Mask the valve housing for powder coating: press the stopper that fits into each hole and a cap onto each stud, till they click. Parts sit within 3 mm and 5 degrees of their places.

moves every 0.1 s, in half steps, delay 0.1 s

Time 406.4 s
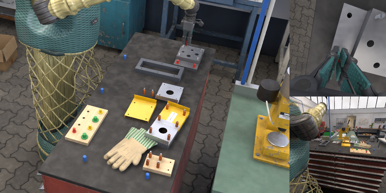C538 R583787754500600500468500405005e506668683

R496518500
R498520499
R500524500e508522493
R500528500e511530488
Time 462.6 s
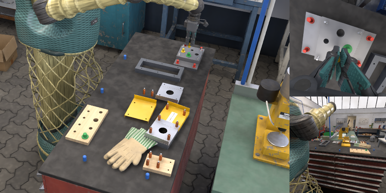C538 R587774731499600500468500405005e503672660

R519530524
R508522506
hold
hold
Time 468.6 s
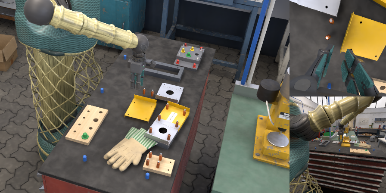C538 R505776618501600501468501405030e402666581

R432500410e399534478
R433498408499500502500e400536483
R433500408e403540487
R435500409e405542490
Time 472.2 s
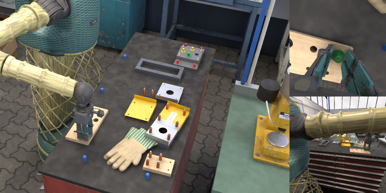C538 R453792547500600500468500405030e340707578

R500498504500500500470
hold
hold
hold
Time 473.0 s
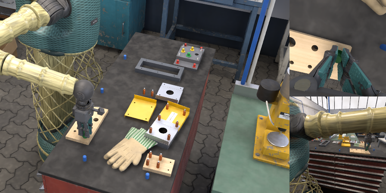C538 R453787547500600500468500405012e339708578

R537422545
R554440565
R566462580e551434493
R571478588e558442493
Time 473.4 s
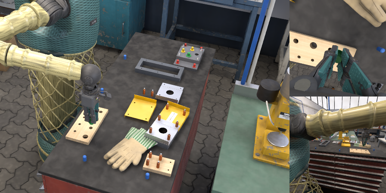C538 R463773559500600500468500405012e347695577

R572488590500500500500e565444494
R572496590e568446495
R573498589e572452497
R570500585e575456499
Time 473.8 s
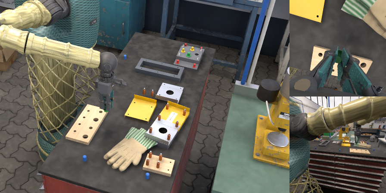C538 R478771578499600500468499405012e363681576

R568502581e576458502
R565502578e583460506
R565504578e588462508
R569500582e591460512
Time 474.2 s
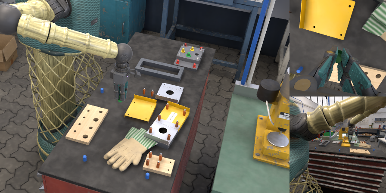C538 R491772594499600500468500405012e377673577

R573498589e596464515
R573498589e596468519
R570500585e597472522
R569500582501500498500e595476526
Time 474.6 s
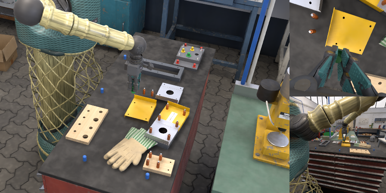C538 R506771613499600500468500405012e399665581

R569500582e595478530
R572500586e596482533
R571498588e596484537
R570498585e592486540
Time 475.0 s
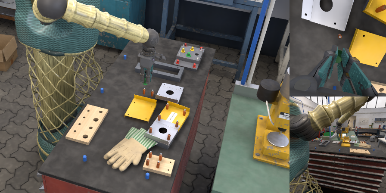C538 R523772634499600500468500405012e425658590

R571500583e592488544
R571500583499500497500e589492545
R570500585e586496548
R570498585e584498551
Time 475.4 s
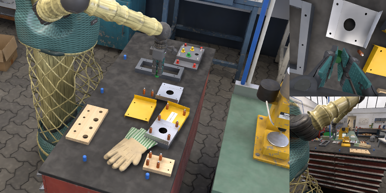C538 R536772649500600500468500405012e441657597

R569500584e583502553
R569500584e579504556
R570498585e577506559
R569500584e575508560
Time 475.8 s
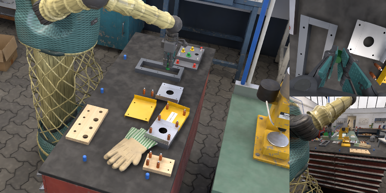C538 R553772670499600500468500405012e463657613

R569498584e572510561
R569500584e570514564
R569500584e566516567
R569500584e564518568
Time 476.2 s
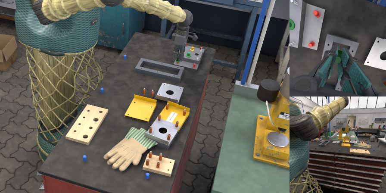C538 R568772689499600500468500405012e479660627

R570498585e563520570
R569500584e561522573
R569502584e558528574
R569506584e554532577
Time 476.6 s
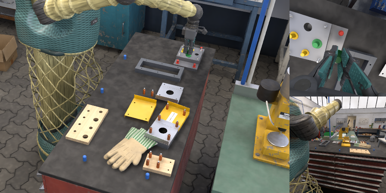C538 R583772707499600500468500405012e493666643

R566512580e554538577
R557524571e547540568
R545532556e538538556
R528534533e524530536
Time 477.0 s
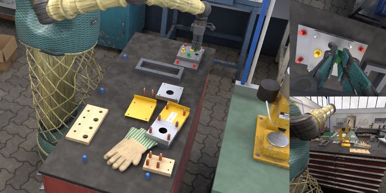C538 R595776723499600500468500405012e503674659

R513528514e513522514
R504516502
hold
hold
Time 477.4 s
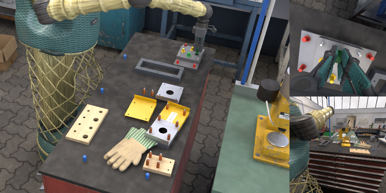C538 R597780724500600500468500405011e505677660

hold
hold
R499500497
R497500496
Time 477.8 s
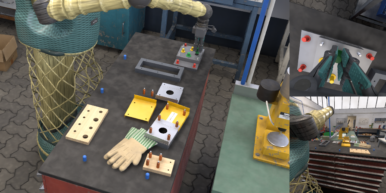C538 R597780724500600500468500405011e505677660

R496500495
hold
hold
hold
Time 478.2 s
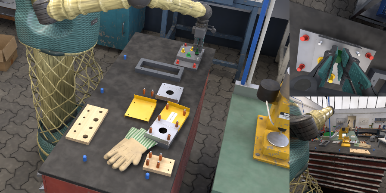C538 R596781724500600500468500405011e505677660

R500504500
R500510500
R500516500
R502520501
R500524500
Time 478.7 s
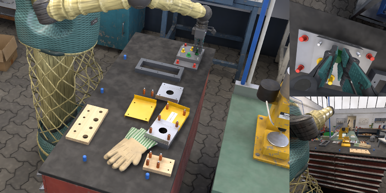C538 R596783724500600500468500405011e505678660

R500528500
R500530500
R501534498
R501536498
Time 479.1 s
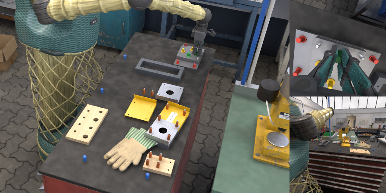C538 R596786724500600501468501405011e506680660

R501534498
R501516498e501508498
R501500498e497498496
R501496498e498496499
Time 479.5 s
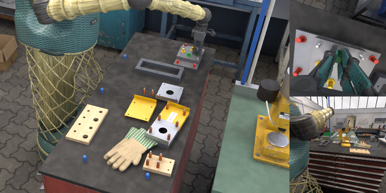C538 R596786724500600501468501405011e506680660

hold
hold
hold
R501494498498500499519
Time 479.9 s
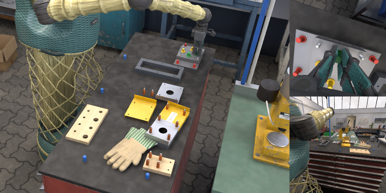C538 R596786724500600501468501405011e506680660

hold
hold
hold
R499502502
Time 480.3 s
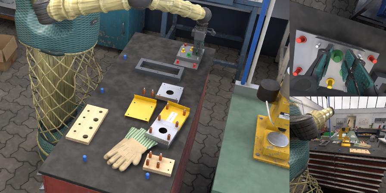C538 R596785724500600500468500405031e505679660

hold
R496486500
R489460499
R464452499e476458478
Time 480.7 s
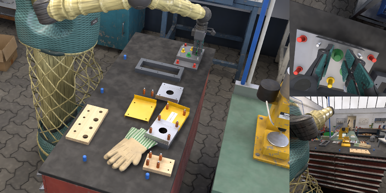C538 R596783724500600500468500405031e505678660

R425464496e464448461
R400482492e456442454
R393490493e455442458
R392496495e454448462
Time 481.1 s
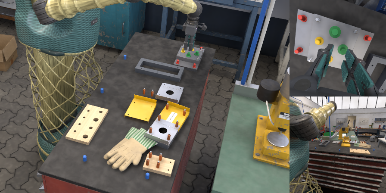C538 R579776722501600500468500405031e498667653

R392500495e455452465
R390502494e456456468
R391500492e457456470
R390500494e457458475
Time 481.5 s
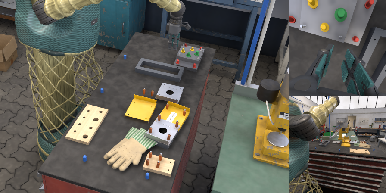C538 R556776721501600500468500405031e488656646

R392500495e457460479
R392502495e458462482
R392500495e458462485
R390500494e458462485
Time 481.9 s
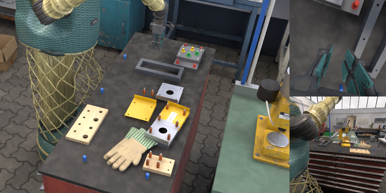C538 R530776719501600500468500405031e476644641

R390500494e458464489
R392502495e459464492
R392504495e463466496
R399508494e470470500
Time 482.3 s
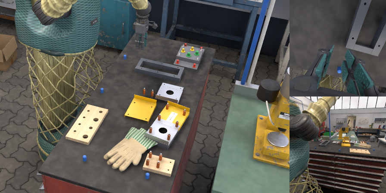C538 R509776718501600500468500405031e469638639

R412512494e478476504
R434516497
R460520499
R482516500
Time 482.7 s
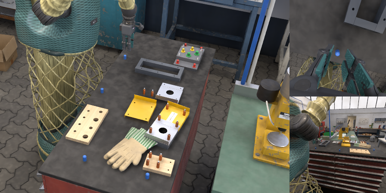C538 R492779717501600500468500405031e464632641

R493508501
hold
hold
hold
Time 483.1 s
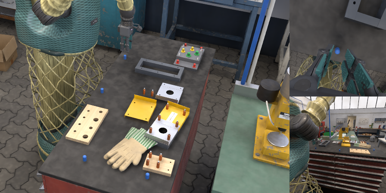C538 R491781717500600500468500405031e465632642

hold
hold
R502500501
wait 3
R495528502
R492552502e540520528
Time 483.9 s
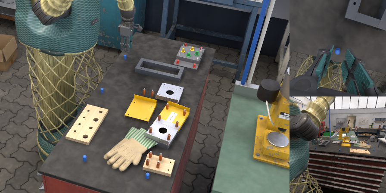C538 R491781717500600500468500405031e465632642

R494550503e540522523
R497536501
R498530499
R500528500
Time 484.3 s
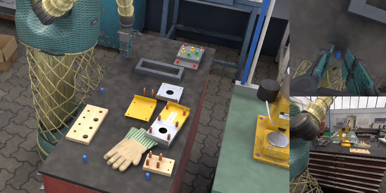C538 R490791717500600500468500405031e473636648

R502518501
hold
hold
hold
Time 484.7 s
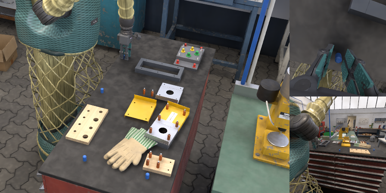C538 R490795717500600500468500405031e476637650

hold
R500500500500500500469
hold
hold
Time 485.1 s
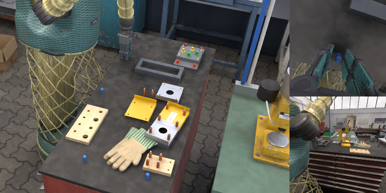C538 R490795717500600500468500405014e476637650

hold
R502494501
R504470502
R510442503e456476468
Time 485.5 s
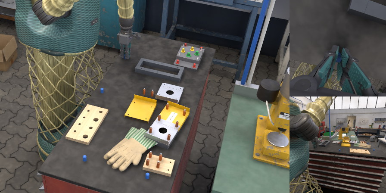C538 R490793717500600500468500405010e475637650

R531424505e452482454
R557422508e463492455
R584440513e488508471
R602464516e514522487
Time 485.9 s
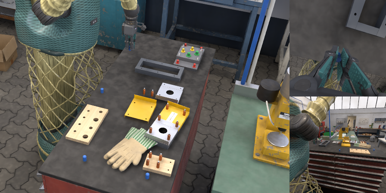C538 R498778718500600500468500405010e466633642

R610482518e534532500
R611492516e543534509
R611498516e546536515
R611500516e547538518
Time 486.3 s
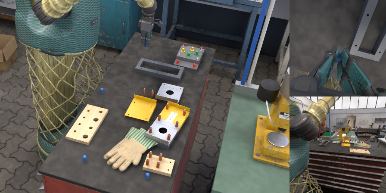C538 R525774722499600500468500405010e475642642

R611500516e547538523
R611500516e546540524
R611502516e547542527
R611502516e548544530
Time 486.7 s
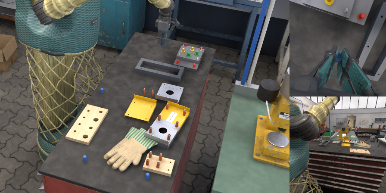C538 R549774726499600500468500405010e485651647

R611500516e547544534
R611500516e546546538
R611500516e546548541
R611502516e546552545
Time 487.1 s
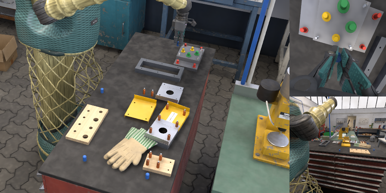C538 R573774730499600500468500405010e496662655

R611504516e546554549
R607506516e544558553
R596508515e542556554
R581514514e535554548
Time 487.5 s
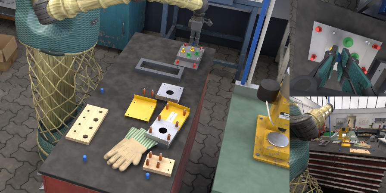C538 R593774732499600500468500405010e503671663

R557516508
R532518503
R512512502
R504504500
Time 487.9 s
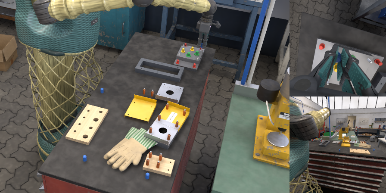C538 R604778734500600500468500405010e509680670

hold
hold
R500506500
R500512500
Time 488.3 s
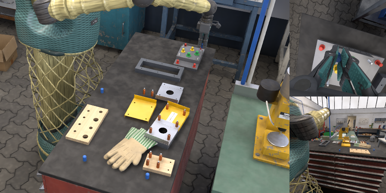C538 R604778734500600500468500405010e509681671

R499516502
R500520500
R498526499
R500536500
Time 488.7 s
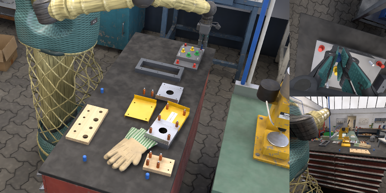C538 R604780734501600500468501405010e509682671

R500538500
hold
hold
R497522501
R495506502e498500495
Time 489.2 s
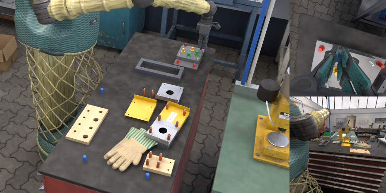C538 R604780734501600500468501405010e510682672

R495504502
hold
R496504498
R502502496
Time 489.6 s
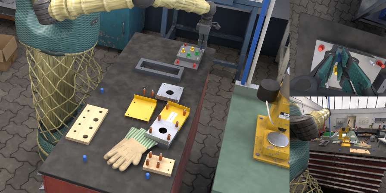C538 R604780734500600500468500405010e509682671

R503500499
R504500502
R503500504
R501502503
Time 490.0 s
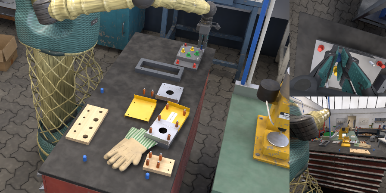C538 R604781734500600500468500405010e510682671

R499504502
R500508500
R500516500
R500524500
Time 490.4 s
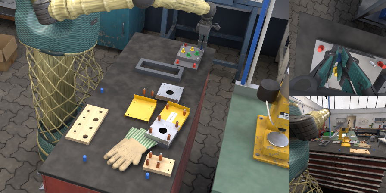C538 R604782734500600500468500405010e510683671

R500518500
R500508500
hold
hold
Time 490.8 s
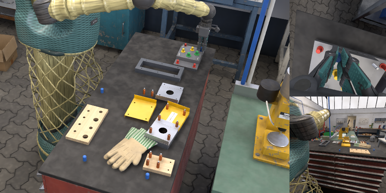C538 R604784734500600500468500405010e510683671

R502512501
R502522501
R502530501
R502536501
R502538501
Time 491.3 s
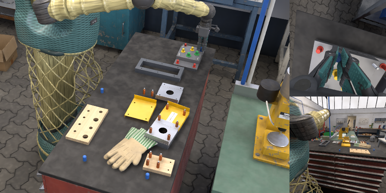C538 R604784734501600500468501405010e510684672

R502534501
R502518501e502512496
R502500501e500504496
R502498501
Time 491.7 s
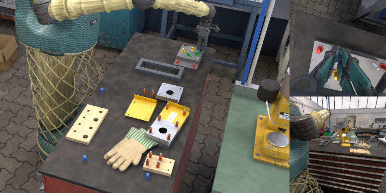C538 R604784734500600500468500405010e510684671

R502496501
hold
hold
R502496501500500500520
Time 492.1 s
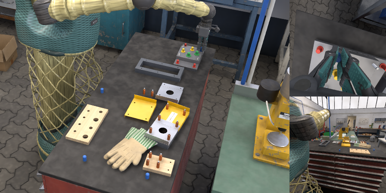C538 R604784734500600500468500405010e510684671

hold
hold
hold
R496486498
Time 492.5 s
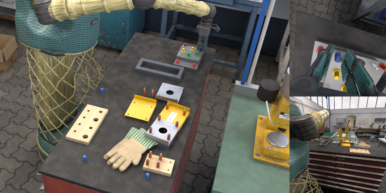C538 R604784734500600500468500405030e510684671

R493458496
R474446481
R441458457e466444441
R418476441e453442418
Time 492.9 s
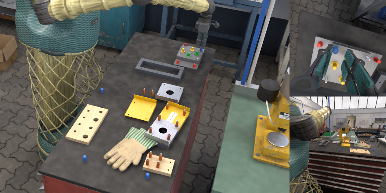C538 R600776732501600500468500405030e507678669

R413488433e449448416
R412496435e447454420
R410500439e446458426
R409500438e445462430
